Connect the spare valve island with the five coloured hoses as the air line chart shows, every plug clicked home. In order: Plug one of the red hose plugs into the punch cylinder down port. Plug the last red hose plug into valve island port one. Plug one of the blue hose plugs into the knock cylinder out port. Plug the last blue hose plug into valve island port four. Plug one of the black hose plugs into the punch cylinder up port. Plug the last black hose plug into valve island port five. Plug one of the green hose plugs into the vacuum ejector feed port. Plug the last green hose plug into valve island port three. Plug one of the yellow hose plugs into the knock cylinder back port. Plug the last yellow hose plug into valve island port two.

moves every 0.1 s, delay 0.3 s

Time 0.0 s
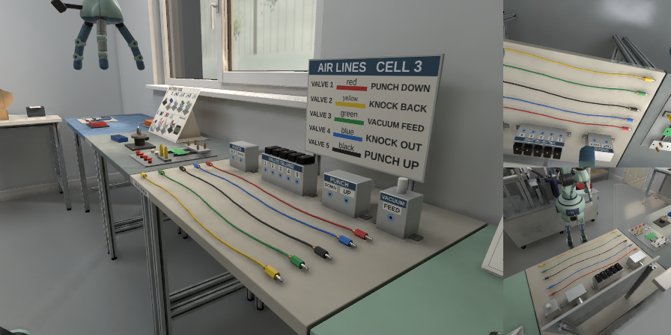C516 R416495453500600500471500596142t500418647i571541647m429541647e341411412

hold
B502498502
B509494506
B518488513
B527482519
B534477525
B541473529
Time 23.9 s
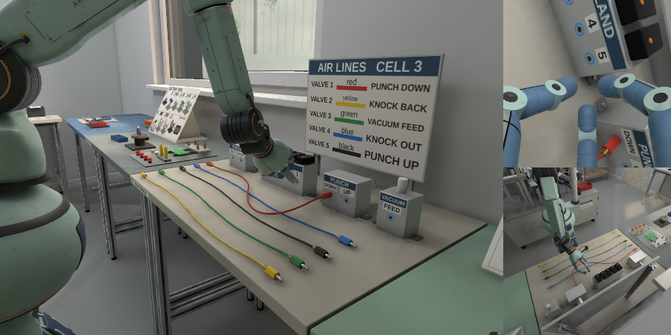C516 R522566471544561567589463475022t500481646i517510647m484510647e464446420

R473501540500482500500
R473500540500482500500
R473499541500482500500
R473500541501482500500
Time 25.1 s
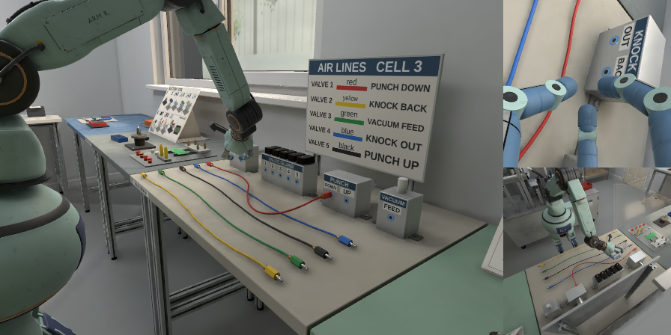C516 R483566525483561577579461548022t500481646i517510647m484510647e457456443

R480516531501483499500
R485515524500483500500
R489511516500484500500
R495506508500490500500
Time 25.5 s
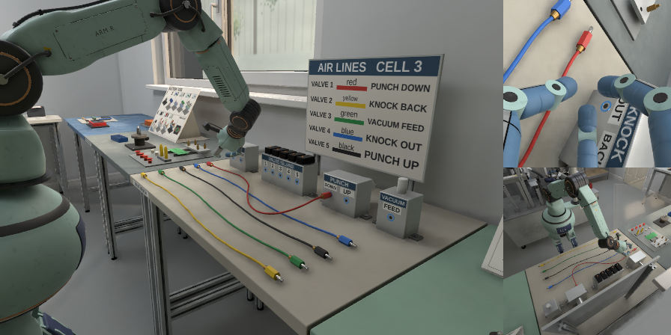C516 R471569542464562570563461567022t500481646i517510647m484510647e454467453

R499502502
R500500500
hold
R499500501
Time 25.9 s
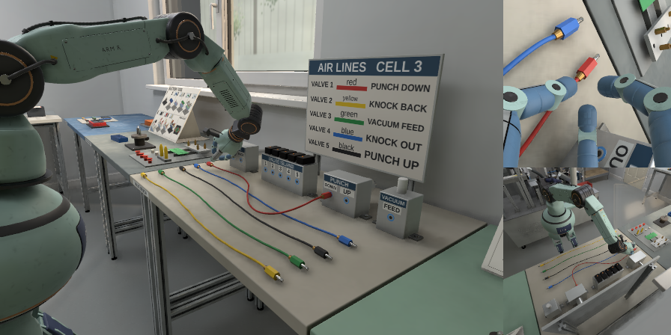C516 R466574549450562560547461579022t500481646i517510647m484510647e454480459

R495502507
R491504514
R488505517501500500500
R488506516
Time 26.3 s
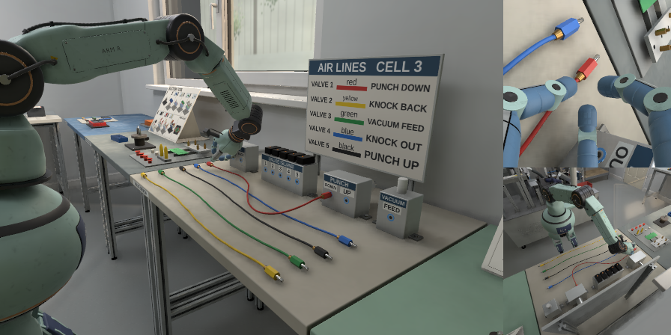C516 R465574549449562560547461579022t500481646i517510647m484510647e454481459

R491509513
R493512510
R496511505500500500500
R498509502
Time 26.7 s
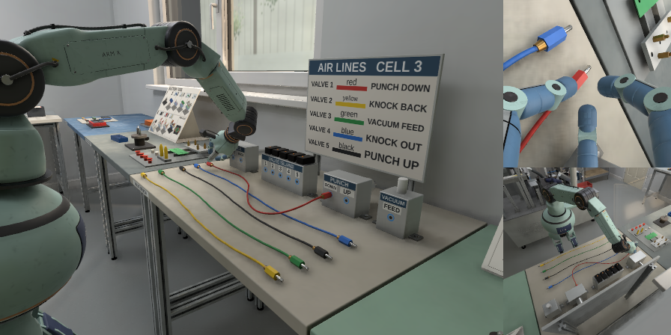C516 R461576556449561561546460579022t500481646i517510647m484510647e452484462

hold
hold
R500500500
hold
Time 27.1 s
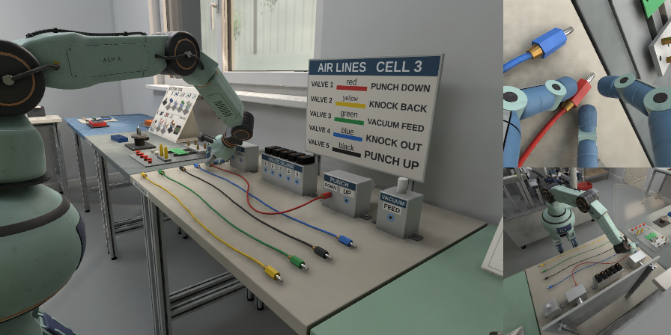C516 R459581559449561560546460579022t500481646i517510647m484510647e451489464

Rt500509501i497498500m508495500
Rt500514498m511493498
Rt500513498m512493497
Rt500513496m513491495
Rt500516494m513490493
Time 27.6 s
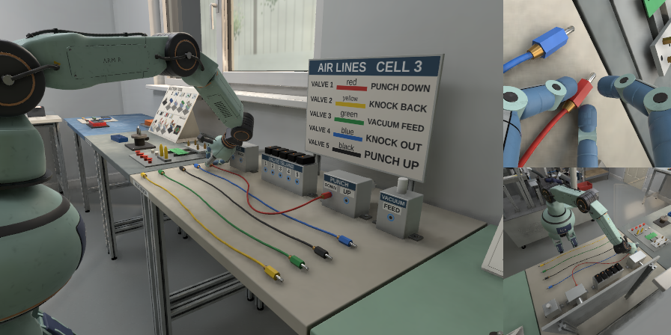C516 R459581559449561560546460579020t500483647i516509647m484509647e451490464

Rt500519491
Rt500520489
Rt500518487
Rt500516487
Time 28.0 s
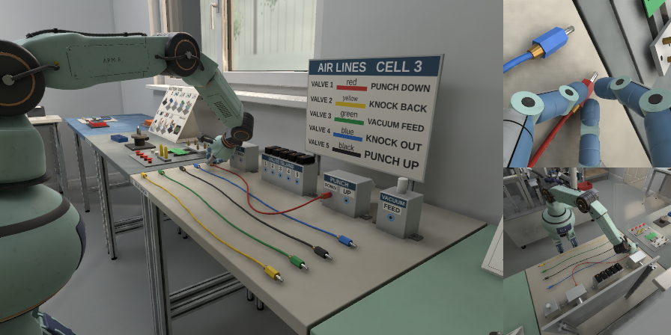C516 R459581559449561561546460579009t500493647i514508647m490510648e451489464

hold
hold
hold
R500493498
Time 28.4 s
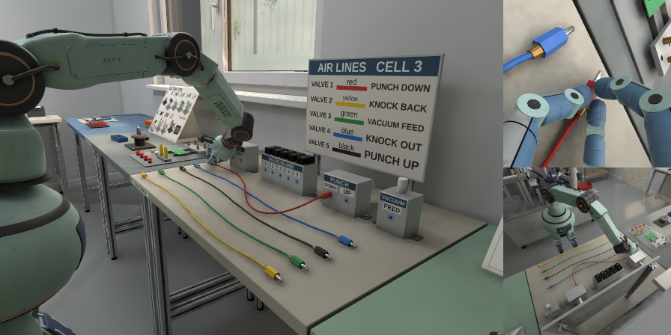C516 R459581559449561560546460579007t500498644i514508647m493515648e451489464

R499486496500501500500
R498481494500507500500
R498479491499514500500
R500479487499518500500
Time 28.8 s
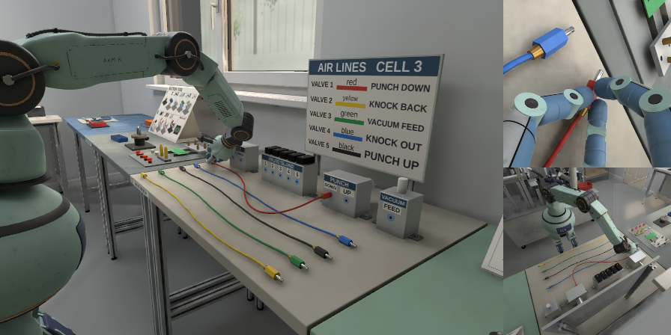C516 R459580558449561561546460579007t500497644i514508647m494516648e451488464

R504483483499518500500
R507488481498518500500
R510492480498518500500
R511495480499518500500
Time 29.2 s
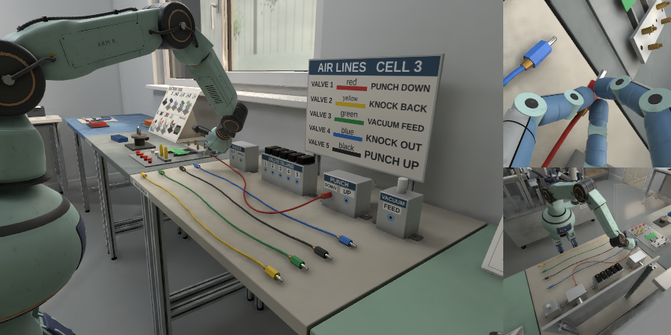C516 R459571555461562569560461570007t500498643i514508647m495516648e448471460

R511497480499518500500
R512498480498518500500
R512499480498518500500
R512500480499518500500
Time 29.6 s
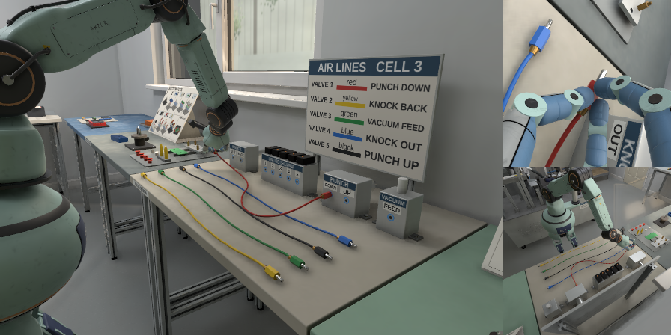C516 R463567547481563576577462551007t500498643i514508647m495516648e446458455

R512500481499518500500
R513500481499518500500
R513500481499519500500
R513500482499519500500
